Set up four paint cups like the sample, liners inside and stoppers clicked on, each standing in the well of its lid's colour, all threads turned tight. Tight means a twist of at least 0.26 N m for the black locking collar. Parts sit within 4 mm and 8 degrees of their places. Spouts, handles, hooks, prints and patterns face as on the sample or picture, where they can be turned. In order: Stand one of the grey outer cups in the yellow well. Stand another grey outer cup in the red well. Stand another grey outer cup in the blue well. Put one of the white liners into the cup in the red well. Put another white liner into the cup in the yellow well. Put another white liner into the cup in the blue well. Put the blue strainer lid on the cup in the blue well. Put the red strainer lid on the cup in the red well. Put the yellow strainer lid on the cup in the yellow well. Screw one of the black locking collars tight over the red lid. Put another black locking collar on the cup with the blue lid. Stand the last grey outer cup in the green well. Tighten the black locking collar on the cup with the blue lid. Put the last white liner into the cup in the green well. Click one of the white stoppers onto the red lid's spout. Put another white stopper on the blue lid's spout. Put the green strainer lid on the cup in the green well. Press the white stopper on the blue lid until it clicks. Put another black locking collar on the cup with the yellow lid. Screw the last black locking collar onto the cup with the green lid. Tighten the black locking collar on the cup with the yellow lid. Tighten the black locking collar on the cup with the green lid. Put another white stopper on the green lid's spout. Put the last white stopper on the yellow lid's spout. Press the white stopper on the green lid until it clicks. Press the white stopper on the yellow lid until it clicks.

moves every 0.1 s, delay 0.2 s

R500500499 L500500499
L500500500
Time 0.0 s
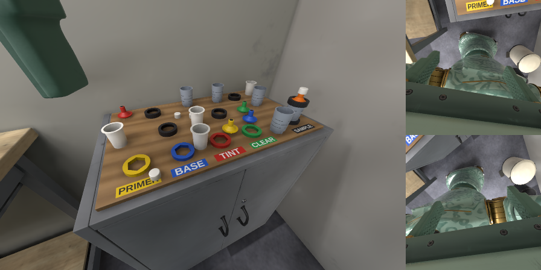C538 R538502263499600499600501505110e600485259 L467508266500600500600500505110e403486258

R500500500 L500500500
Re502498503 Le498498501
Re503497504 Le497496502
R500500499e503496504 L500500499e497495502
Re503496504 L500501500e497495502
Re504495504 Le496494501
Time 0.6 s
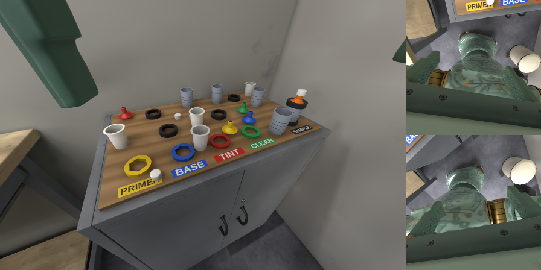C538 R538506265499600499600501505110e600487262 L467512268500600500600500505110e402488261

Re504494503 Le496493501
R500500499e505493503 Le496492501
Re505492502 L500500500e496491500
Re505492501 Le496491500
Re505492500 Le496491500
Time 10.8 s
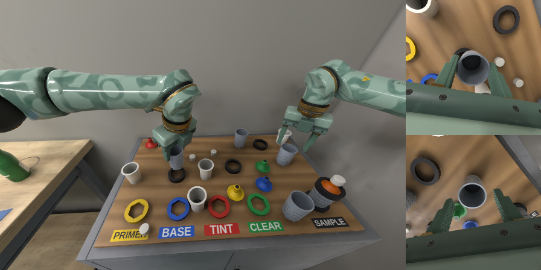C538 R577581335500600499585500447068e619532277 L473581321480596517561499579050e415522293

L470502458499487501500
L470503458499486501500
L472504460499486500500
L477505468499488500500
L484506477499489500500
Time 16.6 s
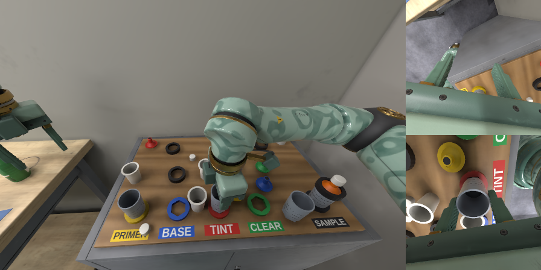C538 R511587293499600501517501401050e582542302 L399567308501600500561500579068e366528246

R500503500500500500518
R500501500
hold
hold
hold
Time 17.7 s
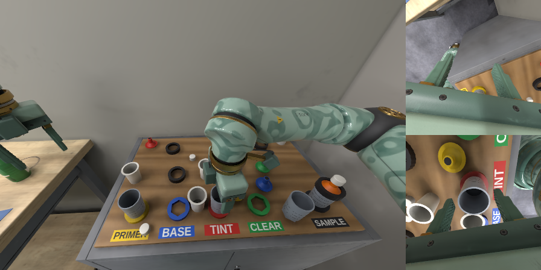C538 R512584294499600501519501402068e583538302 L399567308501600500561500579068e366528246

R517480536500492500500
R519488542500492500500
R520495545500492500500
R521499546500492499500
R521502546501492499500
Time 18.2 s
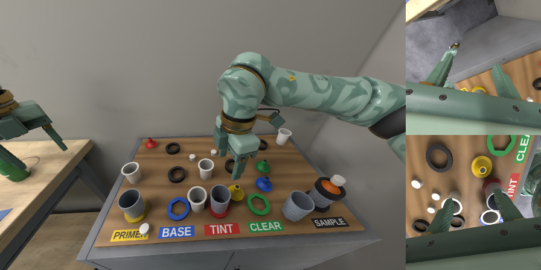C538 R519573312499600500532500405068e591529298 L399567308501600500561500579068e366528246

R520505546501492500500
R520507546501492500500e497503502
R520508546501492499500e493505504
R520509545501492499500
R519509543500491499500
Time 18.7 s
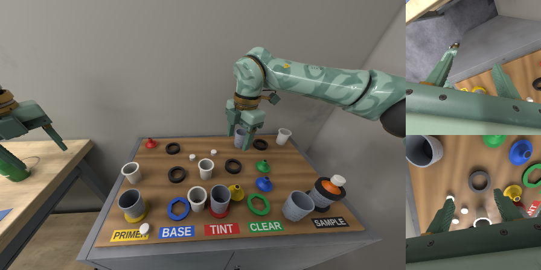C538 R531576338499600499547500412068e590529298 L399567308501600500561500579068e366529246

R516509537500492499500
R513508529501493500500
R508507517501495500500
R503505508501496499500
hold
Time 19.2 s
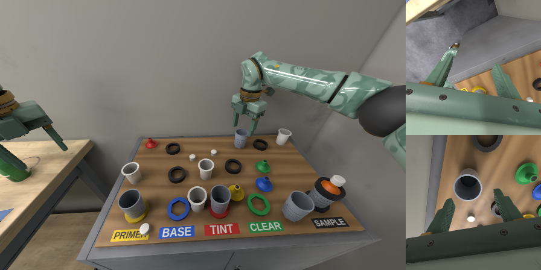C538 R540580358499600499559500419068e584530301 L399567308501600500561500579068e366529246

R500500500
hold
hold
hold
hold
hold
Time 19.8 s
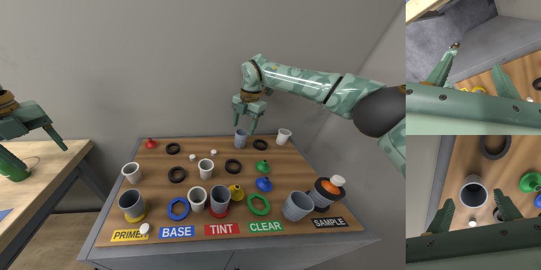C538 R540581359500600499561500421068e583531301 L399567308501600500561500579068e366529246

hold
R500499499
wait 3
R500501499
R500504499
R500507499500500501500
R500510499
R500513499
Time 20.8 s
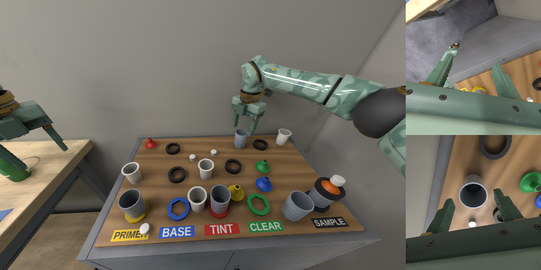C538 R540583359499600499561500421068e584532301 L399567308501600500561500579068e366529246

R500513499
R500509500
R500506500
hold
R500500499
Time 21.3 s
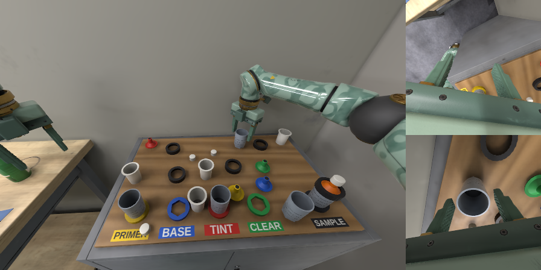C538 R540589359499600499561500421068e584535301 L399567308501600500561500579068e366529246

R500499499500500500476
hold
hold
hold
hold
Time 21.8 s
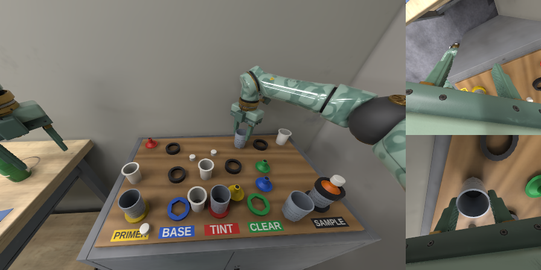C538 R540589359499600499561500421049e584535302 L399567308501600500561500579068e366529246

R500496499500500500492
R499491498
R495484493500499500500
R489479486
R481477477500499500500
R474477468500498500500
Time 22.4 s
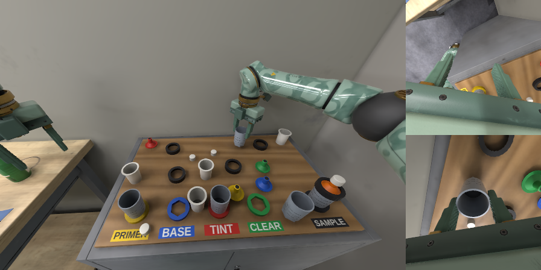C538 R537583356499600499562500421049e585531301 L399567308501600500561500579068e366529246

R469480463
R467483461499499500500
R466486460499498500500
R466488460
R466490459e486500504
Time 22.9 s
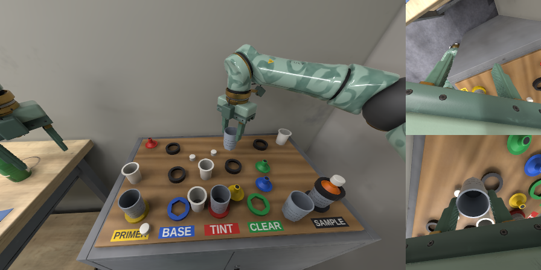C538 R521573336500600500564500423049e583526300 L399567308501600500561500579068e366529246

R466491459500498500500
R465493459
R465494459499498501500
R465496459
R466498459499499500500
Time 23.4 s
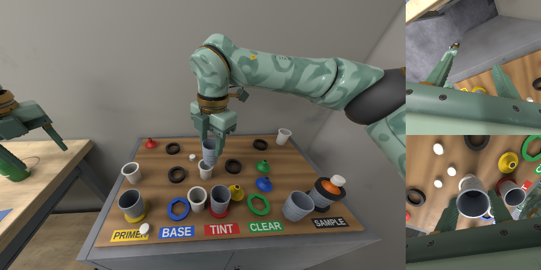C538 R502568314500600500566500425049e572524302 L400567308501600500561500579068e366529246

R467502460500498500500
R468507462
R475514471499498501500
R484521481
R493527491e490520503
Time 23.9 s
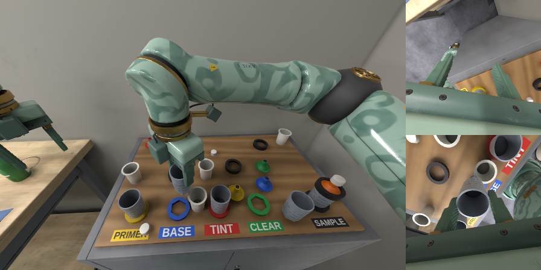C538 R485571294500600499569499427049e555526304 L400567308501600500561500579068e366529247

R498528497e496521503
R500521499e499515502
R501513500e500510501
hold
R500501499
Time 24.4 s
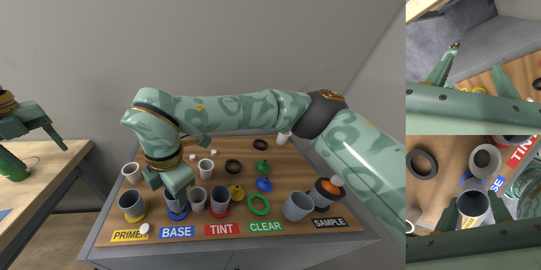C538 R482584292500600499569499428049e553535305 L399567308501600500561500579068e366529246

hold
hold
R500502499501499500500
R500504499
R500505499500499499500
R500505500
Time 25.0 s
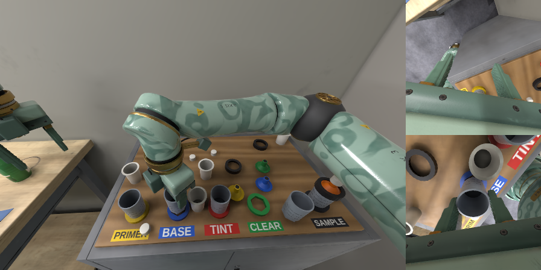C538 R482585292500600500570500428049e553536305 L399567308501600500561500579068e366529246

R500506500500500500500
R501506499
R501504499
R500503500500500500518
hold
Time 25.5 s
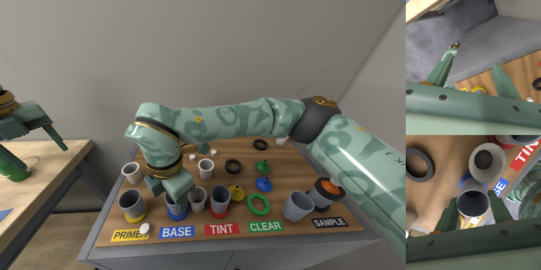C538 R482588292501600499570499428049e553538305 L399567308501600500561500579068e366529246

hold
hold
hold
R500497499
R501492500500499500500
R502485502500497500500
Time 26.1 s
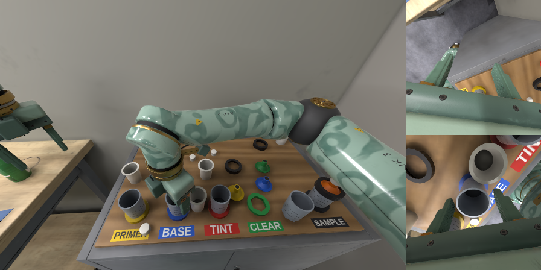C538 R482588292501600499570499428067e553538305 L399567308501600500561500579068e366529246

R504480505500494500496
R510481514500491500500
R517486523500489500500
R523494531500487500500
R527500537500485500500e528498499
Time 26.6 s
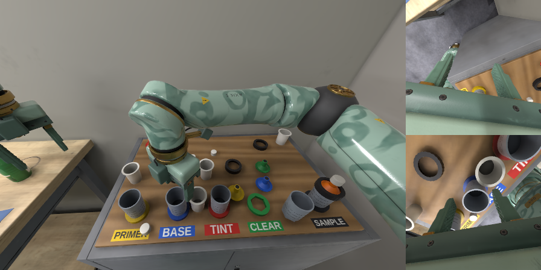C538 R487580298500600499579499438063e558530305 L400567308501600500561500579068e366529247

R528505539500484500500
R527508537500484500500
R521508529500487500500
R514507519501489500500
R507505509501493500500
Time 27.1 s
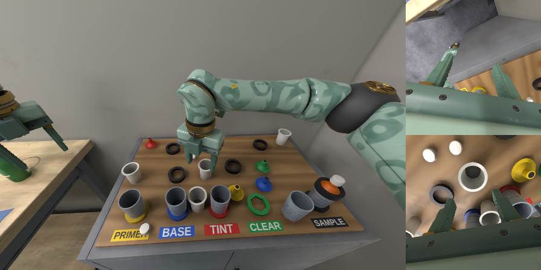C538 R501583317499600499593500463063e571530304 L399567308501600500561500579068e366529246

R502503503501496500500
hold
hold
hold
hold
hold
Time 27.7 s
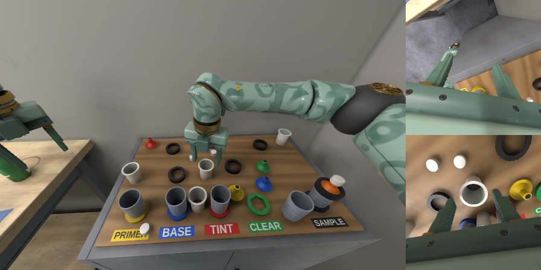C538 R502585320499600500595500470063e573531304 L399567308501600500561500579068e366529246

hold
R500502500500500500497 L503501500
R501504500499500499496 L507502501500500500495
R501507500 L514505502
R500509499500499500497 L522508504
R500508499 L531512507
R501505500 L538515508
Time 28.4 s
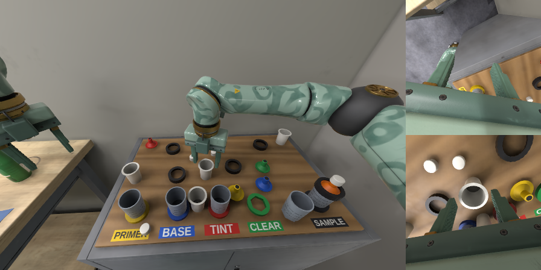C538 R502588320500600499596499471056e573532304 L406570309501600500561500579063e367529250

L543517509500500500500
R500501499500500500497 L545517510
R500500499500500500496 L545517509
L543518509
R500499500500500500497 L536516508
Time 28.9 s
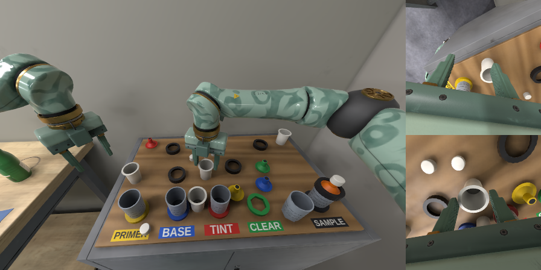C538 R502589320500600499596499471052e573533304 L428579314500600499561501579063e376530266

L528513506
L517509503
R500499499500500500497 L509506501
R500497499 L503503500500500500500
R500493499
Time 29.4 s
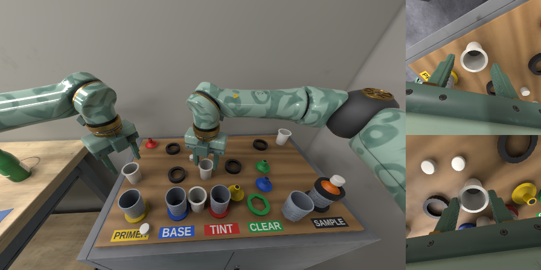C538 R502589320500600499596499471049e572533304 L442586317501600499561500579063e383532275

R500485499
R501478497
R502470492
R505465486500499500500
R508467476500498500500e511484494
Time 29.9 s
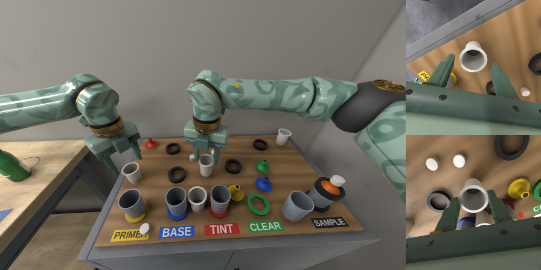C538 R503580319500600499596500471048e573527303 L442586317500600499561500579063e383532275

R511473467500497500500
R512481462500497500500
R513487460499497500500
R511495465499497500500
R509501473
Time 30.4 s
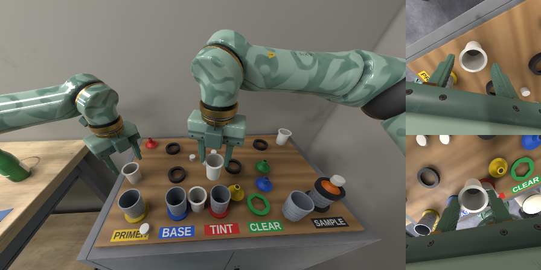C538 R508566301500600500597500476048e580520300 L442586317501600499561500579063e383532275

R506504483499499500500
R502505492499499500500
R500503497
R500501499
hold
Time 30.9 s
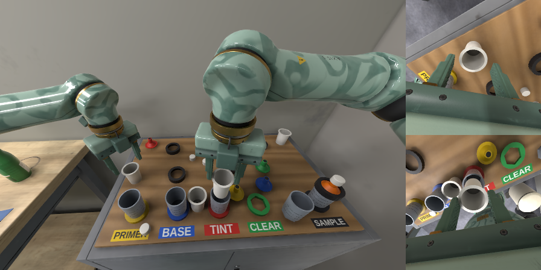C538 R511568293500600499598500478048e583521299 L442586317500600499561500579063e383532275

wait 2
R500502499 L501501500501500500497
R500505499501500499500 L501504499501500501496
R500509500 L500507499
R500514500 L500509499500500500497
R501520500 L500508499
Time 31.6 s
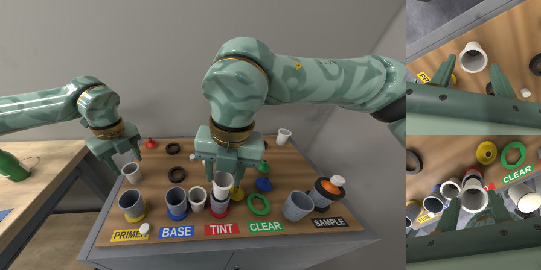C538 R511570293501600500598499478048e582522300 L442588317500600500561500579059e383533276

R501524500 L500505500
R500523500 L500503500
R500519499 L500501499500500500497
R500512499 L500500499500500500496
R500507499500500500511
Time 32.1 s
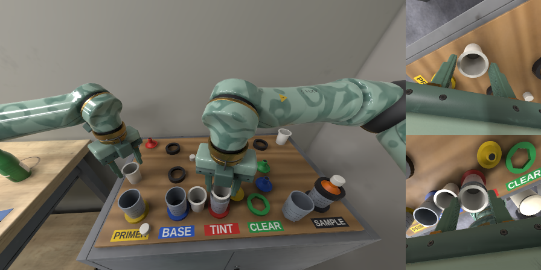C538 R511582293501600500598499478048e582529301 L442590317500600500561500579053e383535276

L501499500500500500497
hold
L500499499
hold
R501496500 L500497499500500500497
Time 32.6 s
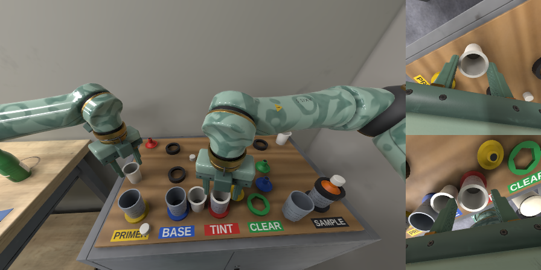C538 R511584293501600500598499478059e582531301 L442590317500600500561500579050e383534276

R502493501501500500497 L500493500500500500496
R507490503 L500485499501500500509
R515488506500500500500e515496494 L501478497501500500497
R526492510499500500497e527500490 L504470492500500500496
R536500515 L507465486499500500509
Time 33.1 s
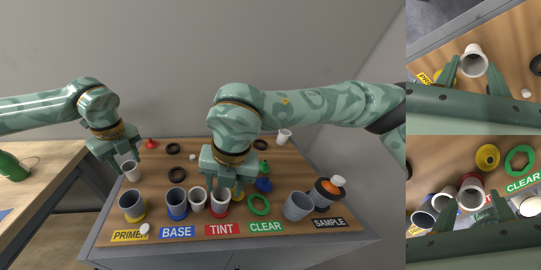C538 R515580295501600500598499478056e586528300 L442584317500600501561499580048e383531275

R542506518500500500497 L511467477499500500509
R544510519 L514472469
R543513518500500500497 L516481463
R541514518 L517488461
R535514515500500500497 L515495466
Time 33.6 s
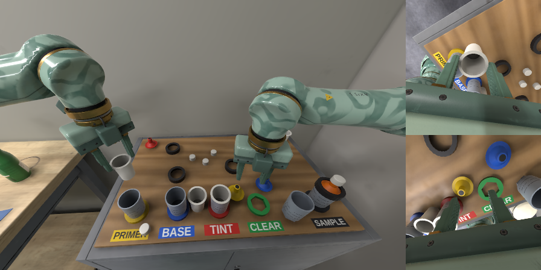C538 R537584304500600499598500478047e607531289 L448569303500600500561500580048e383524273

R527512511 L511501474
R516509508500500499497 L507505484
R508506504 L503505493
R503503501501500500497 L501503497
hold
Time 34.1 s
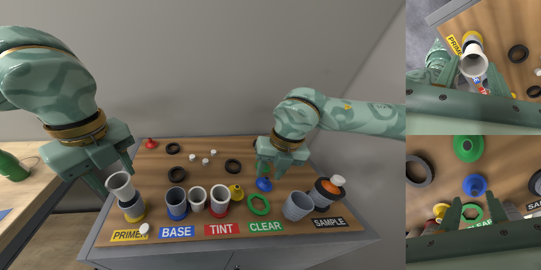C538 R549590310500600499598500479041e616534281 L453569291500600500560500580048e384524274

R500499499500500500497
L500500500
hold
L500502500
L500504499
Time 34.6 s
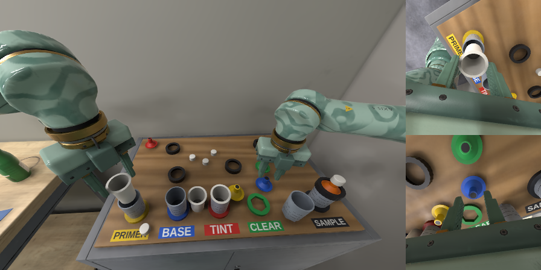C538 R550590310499600499598500479035e616534281 L454569291500600500561500580048e384524274

L499509499
L499514500500500501500
L500521500
L500525499
L500523500
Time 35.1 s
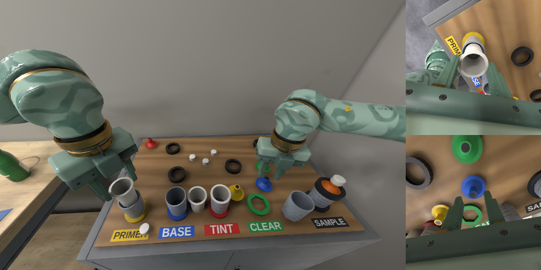C538 R550590310499600499598500479035e616534281 L453576291499600499561501580048e384527275

L500518500
L500512499
L500507499500500500515
L500503500
hold
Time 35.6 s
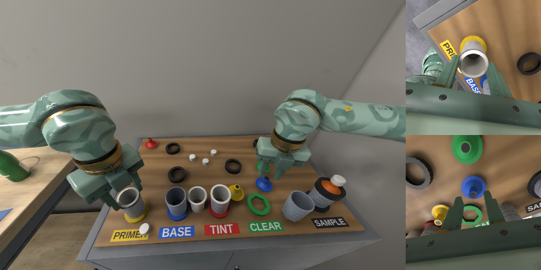C538 R550590310499600499598500479035e616534281 L453585291500600499561501580063e383532276

hold
L500499499
L500496499
L502493499
L510492500500498500500
L520492502500497500500
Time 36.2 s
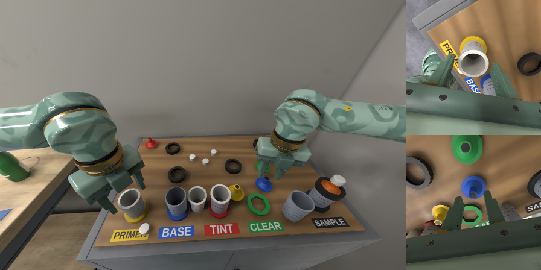C538 R550590310499600499598500479035e616534281 L454584291500600499561501580063e384532276

L533493504500496500500
L542495504500495500500
L547498504500495499500
L549501504500495499500
L548502504501495499500
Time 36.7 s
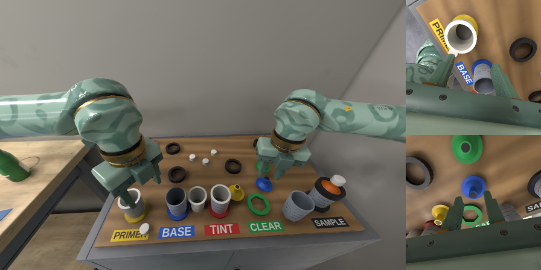C538 R550590310499600499598500479035e616534281 L470581293499600499555501584063e401530289

L546503504501495499500
L538504503500496499500
L528506502500496499500
L514508501
L504508501
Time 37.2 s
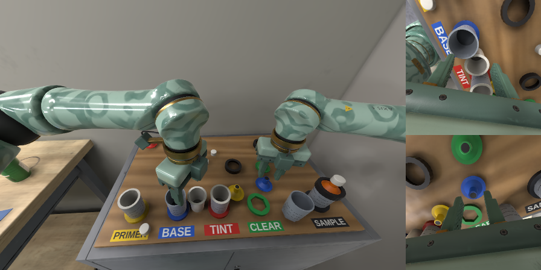C538 R550590310499600499598500479035e616534281 L493583295500600499547501588063e422531297

hold
hold
hold
hold
hold
L500502499500500501497
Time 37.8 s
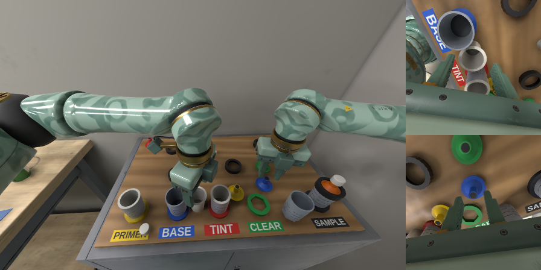C538 R550590310499600499598500479035e616534281 L496585295501600500546500589063e423532298

L500504498500500501496
L500507498501500500500
L500510499501500500497
L500508500
L500505500
hold
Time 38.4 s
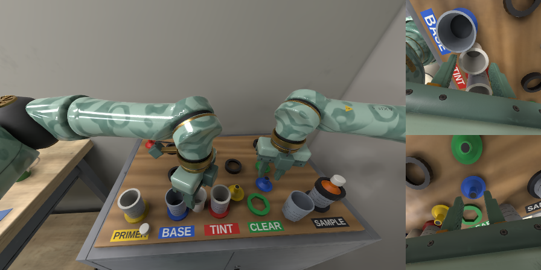C538 R550590310499600499598500479035e616534281 L496589295500600500546500589056e424534298

L499501499
L500500499500500500497
L500500500500500500496
hold
L500499499500500500497
